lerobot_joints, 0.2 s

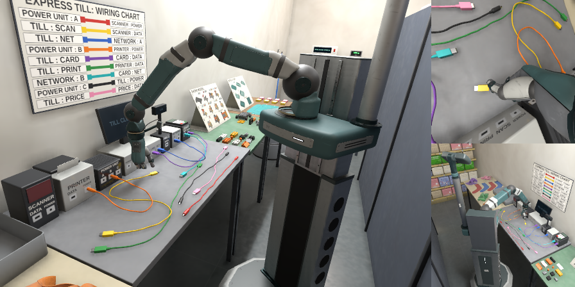R joints 41 66 75 39 -101, 465 -401 852, -30 -52 -80, 40 69 -60, 0, tips 54 53 113, 21 54 125, 5 36 71. Torso joints 752. Base. Camera 757 590 1343, -51 -78 -36, -85 53 5
{"j1.pos": 41.1, "j2.pos": 65.9, "j3.pos": 75.3, "j4.pos": 38.7, "j5.pos": -101.2, "grip.pos": 0, "thumb_x.pos": 54.0, "thumb_y.pos": 53.2, "thumb_z.pos": 112.7, "index_x.pos": 21.3, "index_y.pos": 54.4, "index_z.pos": 125.5, "middle_x.pos": 5.4, "middle_y.pos": 36.4, "middle_z.pos": 70.5, "t1.pos": 751.7, "forward.pos": 0.0, "left.pos": 0.0, "turn_left.pos": 0.0}

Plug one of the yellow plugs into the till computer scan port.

{"j1.pos": 41.7, "j2.pos": 67.1, "j3.pos": 72.0, "j4.pos": 40.9, "j5.pos": -88.9, "grip.pos": 0, "thumb_x.pos": 53.5, "thumb_y.pos": 53.1, "thumb_z.pos": 112.5, "index_x.pos": 21.5, "index_y.pos": 54.5, "index_z.pos": 125.7, "middle_x.pos": 5.5, "middle_y.pos": 36.6, "middle_z.pos": 70.8, "t1.pos": 751.7, "forward.pos": 0.0, "left.pos": 0.0, "turn_left.pos": 0.0}
